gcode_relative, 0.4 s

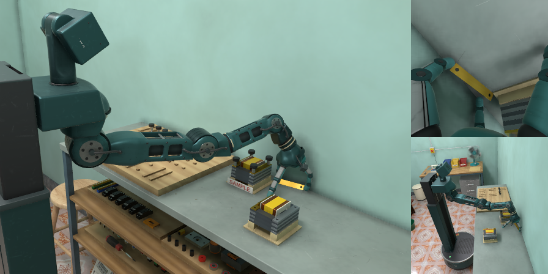R 729 -195 14, 10 1 -100, -60 80 -5, 148, tips 0 -61 152, 100 58 134, -61 35 153. Base. Camera -315 -943 665, 61 71 -36, 77 -64 5

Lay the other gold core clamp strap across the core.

G91 G1 X-1.9 Y-0.7 Z5.3 A0.0 B0.3 C0.7 S147.8
